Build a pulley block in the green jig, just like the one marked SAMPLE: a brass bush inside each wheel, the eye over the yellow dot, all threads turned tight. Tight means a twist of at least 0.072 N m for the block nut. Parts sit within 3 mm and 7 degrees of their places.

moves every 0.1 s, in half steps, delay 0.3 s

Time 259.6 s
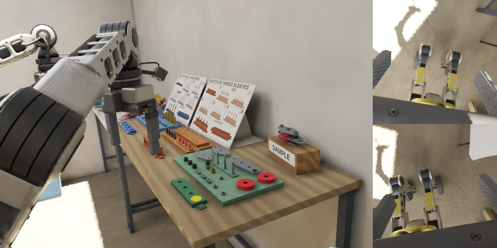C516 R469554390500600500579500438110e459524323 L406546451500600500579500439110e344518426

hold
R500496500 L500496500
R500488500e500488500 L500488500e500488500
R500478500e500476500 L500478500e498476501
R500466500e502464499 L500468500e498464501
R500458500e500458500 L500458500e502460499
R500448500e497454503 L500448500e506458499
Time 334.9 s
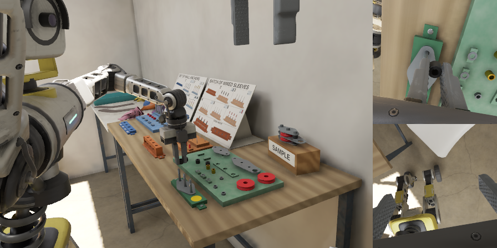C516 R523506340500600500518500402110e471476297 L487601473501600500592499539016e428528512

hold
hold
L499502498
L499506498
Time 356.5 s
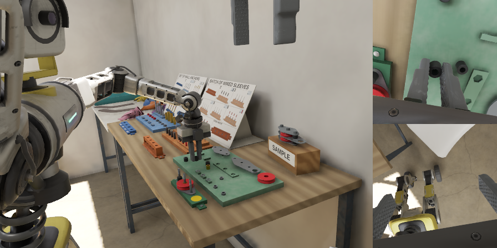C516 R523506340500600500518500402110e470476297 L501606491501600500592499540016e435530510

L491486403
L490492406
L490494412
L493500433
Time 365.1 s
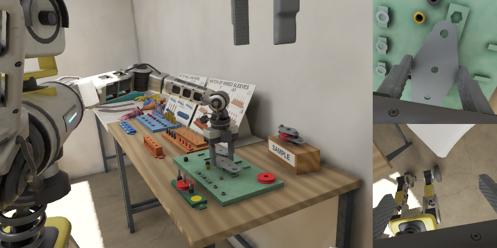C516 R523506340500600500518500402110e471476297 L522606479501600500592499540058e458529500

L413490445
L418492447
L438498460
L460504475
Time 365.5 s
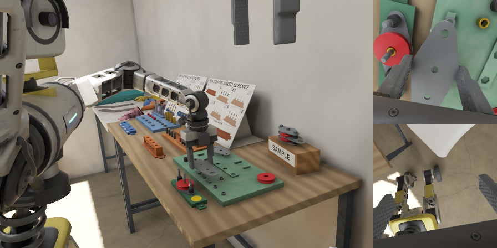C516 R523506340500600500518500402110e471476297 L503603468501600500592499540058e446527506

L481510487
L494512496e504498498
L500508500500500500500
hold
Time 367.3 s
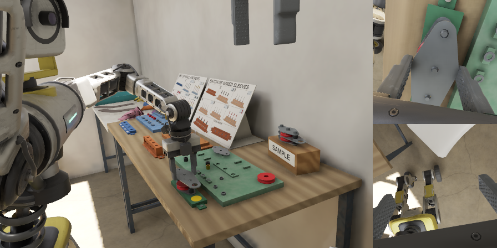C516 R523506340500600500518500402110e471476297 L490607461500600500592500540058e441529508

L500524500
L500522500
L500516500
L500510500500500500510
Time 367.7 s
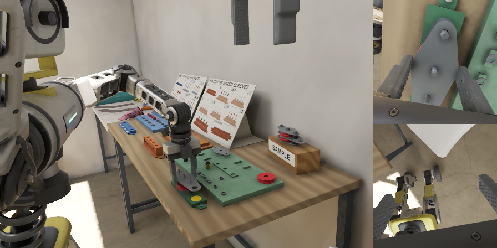C516 R523506340500600500518500402110e471476297 L490610461500600500592500540058e442529508

L500502500500500500509
L500500500
hold
hold
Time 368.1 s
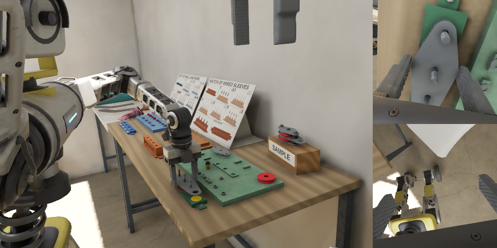C516 R523506340500600500518500402110e471476297 L490613461500600500592500540060e443531508

hold
L500480500
L500460500
L499444503
L499442512
L500456542
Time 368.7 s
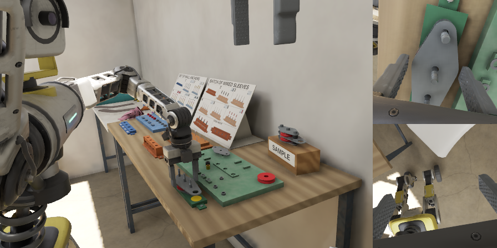C516 R523506340500600500518500402110e471476297 L490613461500600500592500540067e443530508

L499478575500500500460e447498514
L498496600500500500460e440504512
L497506609500500500471
L496510612
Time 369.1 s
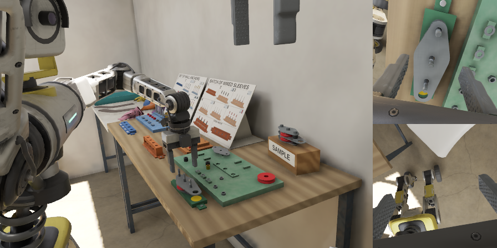C516 R523506340500600500518500402110e471476297 L490601465500600500592500540067e437528510

L496512612
L496518612
L498520606
L500520581
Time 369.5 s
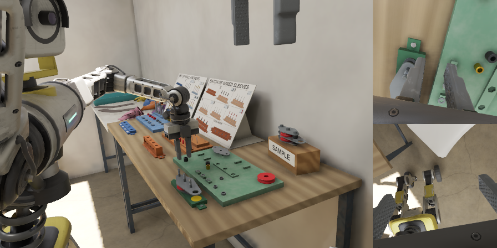C516 R523506340500600500518500402110e471476297 L491601487501600500592500540026e425530512

L499518551
L500516524
L502514508
hold
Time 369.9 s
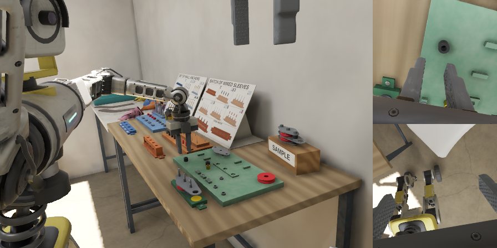C516 R523506340500600500518500402110e471476297 L491605509501600500592500540026e421532513

hold
L499500498
hold
hold
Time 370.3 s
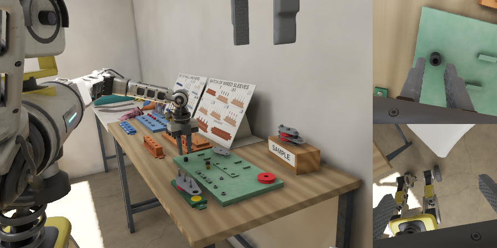C516 R523506340500600500518500402110e471476297 L491608512501600500592499540026e422532513

hold
L501514502
L502526504
L501532502
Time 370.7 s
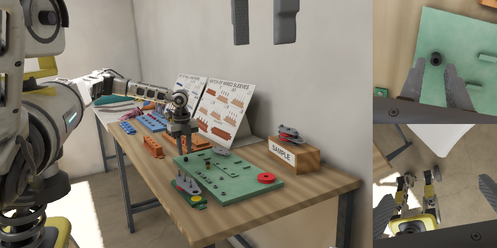C516 R523506340500600500518500402110e471476297 L491608512501600500592499540026e422532513

L502530499
L500522500
L500510500
L500504500
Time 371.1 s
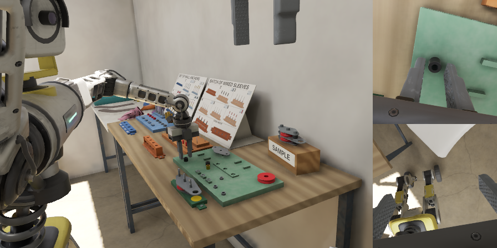C516 R523506340500600500518500402110e471476297 L491613512501600500592500540026e423533512

hold
hold
L500500500500500500474
hold
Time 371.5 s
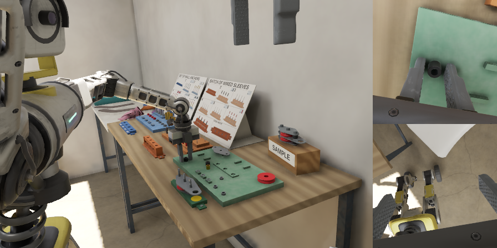C516 R523506340500600500518500402110e471476297 L492615512501600500592499540026e424534512

hold
hold
hold
hold
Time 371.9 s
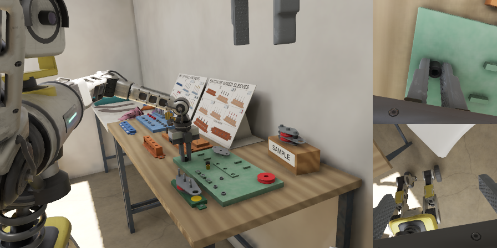C516 R523506340500600500518500402110e471476297 L492615512501600500592499540016e424534512

L499488487
L497476469
Re498500501 L495466441e489488501
L492460416
L490462401
L487466396
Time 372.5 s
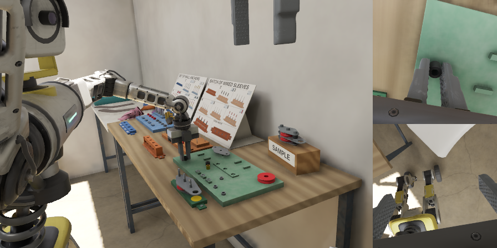C516 R523506340500600500518500402110e471476297 L491612507501600500592499540016e423533512

L489470395
L491476399
L493488422
L494498448
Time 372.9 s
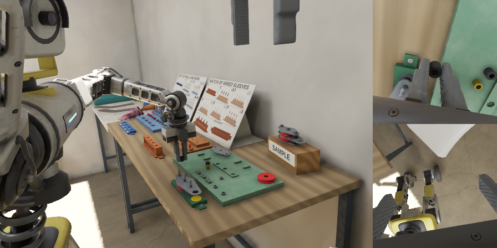C516 R523506340500600500518500402110e471476297 L488604486501600501592499540016e422531512

L497508475
L500512491e512494497
L500508500
hold
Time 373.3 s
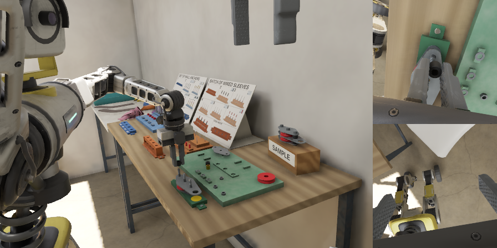C516 R523506340500600500518500402110e471476297 L486602472500600500592499540016e428530512

hold
hold
L500502500
L500506500
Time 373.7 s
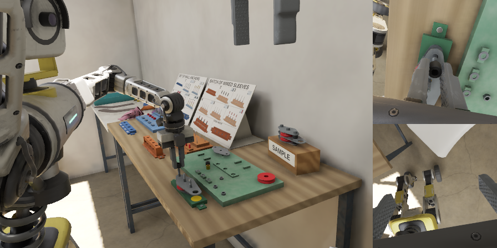C516 R523506340500600500518500402110e471476297 L486603471500600500592500540016e429529512

L500508500
L500510500
L500510500
L500510500
hold
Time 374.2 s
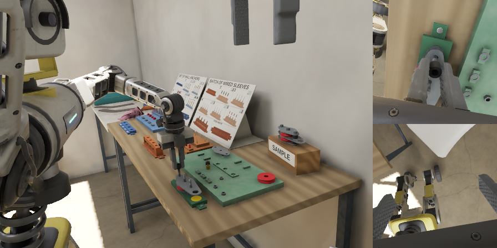C516 R523506340500600500518500402110e471476297 L486604471500600500592500540016e429530512

hold
hold
L500508500
L500518500
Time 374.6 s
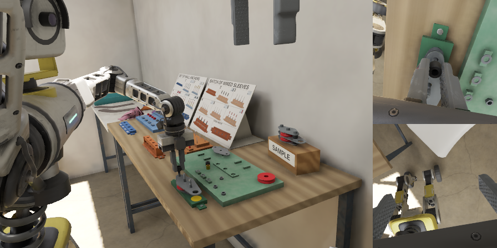C516 R523506340500600500518500402110e471476297 L486606471500600500592500540016e429530511

L500524500
L500522500
L500514500
L500508500500500500510
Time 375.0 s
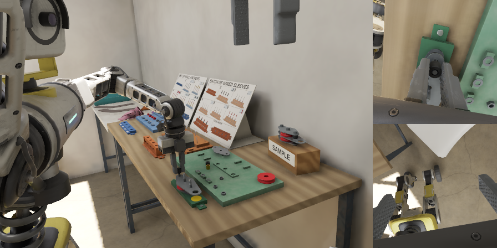C516 R523506340500600500518500402110e470476297 L486608471500600500592500540016e430530511

L500502500500500500508
hold
L500500500
hold
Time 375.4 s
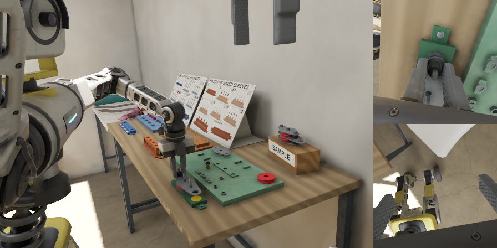C516 R523506340500600500518500402110e471476297 L486611471500600500592500540026e431531511

hold
L500486500
L500470500
L503458501
L509454505
L527466521
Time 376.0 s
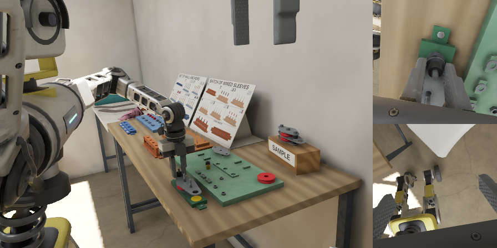C516 R523506340500600500518500402110e471476297 L486610471500600500592500540024e431531511

L548484537
L565500549
L573510554e548488489
L574516556
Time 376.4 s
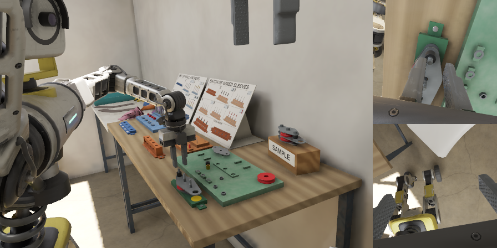C516 R523506340500600500518500402110e471476297 L488602473501600500592499540024e430529511

L570518551
L551520538
L532518523
L514516511
